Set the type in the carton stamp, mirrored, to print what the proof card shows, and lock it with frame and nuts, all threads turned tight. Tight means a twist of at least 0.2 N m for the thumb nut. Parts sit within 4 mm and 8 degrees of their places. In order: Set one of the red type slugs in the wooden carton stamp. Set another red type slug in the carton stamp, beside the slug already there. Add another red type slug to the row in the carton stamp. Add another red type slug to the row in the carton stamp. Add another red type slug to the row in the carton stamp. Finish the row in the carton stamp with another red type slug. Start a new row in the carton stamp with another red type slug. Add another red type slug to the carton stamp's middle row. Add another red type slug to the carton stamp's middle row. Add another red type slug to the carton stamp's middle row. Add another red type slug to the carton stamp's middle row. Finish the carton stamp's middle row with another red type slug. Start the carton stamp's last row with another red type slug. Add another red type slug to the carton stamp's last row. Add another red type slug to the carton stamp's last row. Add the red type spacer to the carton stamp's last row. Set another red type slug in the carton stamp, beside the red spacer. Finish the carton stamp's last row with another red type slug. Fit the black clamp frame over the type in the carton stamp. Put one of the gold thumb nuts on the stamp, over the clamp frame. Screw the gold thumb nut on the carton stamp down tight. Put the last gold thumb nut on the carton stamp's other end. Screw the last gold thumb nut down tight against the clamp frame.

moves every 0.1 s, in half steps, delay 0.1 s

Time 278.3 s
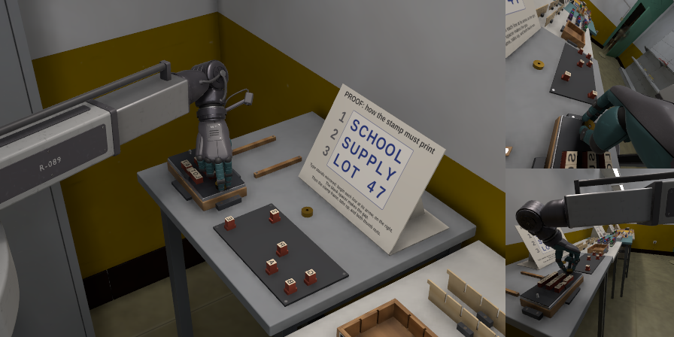C534 R478730572501600500510500400013t517534620i523557621m507567623r492528567l484530558e455677580

Rt500500499i500501500m500501500
Rt500499500i500501500
Rt500497500i500504500m500503499
Rt499492501i500509500m500505499r500501503l500500505
Rt498491502i500512501m500503500r499502505
Rt498494502i499512501m499500500r499502505l499500504
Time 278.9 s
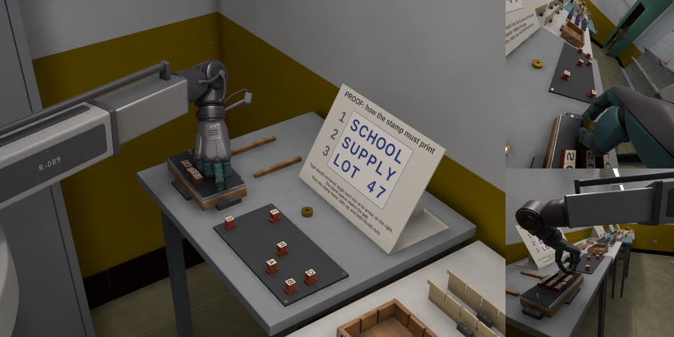C534 R477730572500600500510500400023t517530620i524564622m507572623r492528570l484530560e455677580

Ri500504501m500498500r499502505l499502507
Rr500501503l499502505
Rr500501503l500502505
hold
R502498498l500501502
R502494498
